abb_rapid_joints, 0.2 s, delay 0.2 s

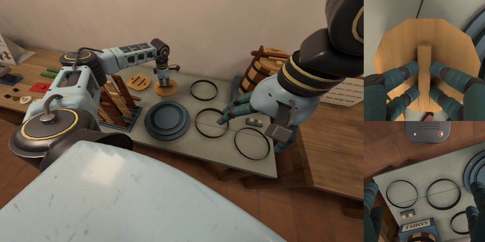R joints 117 27 -82 117 121 -96 4, 306 -31 377, 0 0 -100, 0 100 0, 112, tips 19 -66 131, 19 66 131, -19 66 131, -19 -66 131. L joints 73 59 -85 74 -99 77 -126, 539 419 105, 5 5 -100, -78 -62 -7, 9, tips 19 12 129, 19 -13 130, -19 -13 130, -19 12 130. Torso joints 703. Base. Head 32 59. Camera 112 37 627, 43 27 -86, 52 -85 0
T_ROB_R: MoveAbsJ [116.8,26.7,-81.8,117.1,120.7,-96.3,3.8], vmax, fine, tool0;
T_ROB_R: g_MoveTo 111.7;
T_ROB_R: Set_thumb [18.6,-65.9,131.2];
T_ROB_R: Set_index [18.6,65.7,131.2];
T_ROB_R: Set_middle [-18.6,65.7,131.2];
T_ROB_R: Set_ring [-18.6,-65.7,131.2];
T_ROB_L: MoveAbsJ [73.4,58.9,-84.6,73.6,-99.3,76.8,-126.3], vmax, fine, tool0;
T_ROB_L: g_MoveTo 8.6;
T_ROB_L: Set_thumb [18.6,12.2,128.7];
T_ROB_L: Set_index [18.6,-12.6,129.8];
T_ROB_L: Set_middle [-18.6,-12.6,129.8];
T_ROB_L: Set_ring [-18.6,12.3,129.5];
Set_torso [703.2];
Set_base [0.0,0.0,0.0];
Set_head [31.6,59.3];

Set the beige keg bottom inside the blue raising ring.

T_ROB_R: MoveAbsJ [116.9,26.8,-81.8,117.2,120.8,-96.3,3.9], vmax, fine, tool0;
T_ROB_L: MoveAbsJ [72.9,61.3,-84.8,78.6,-99.7,76.6,-125.0], vmax, fine, tool0;
T_ROB_L: g_MoveTo 0.0;
T_ROB_L: Set_thumb [18.6,-16.9,109.7];
T_ROB_L: Set_index [18.6,31.7,90.1];
T_ROB_L: Set_middle [-18.6,31.7,90.1];
T_ROB_L: Set_ring [-18.6,-31.4,90.8];
Set_base [0.1,0.1,0.0];
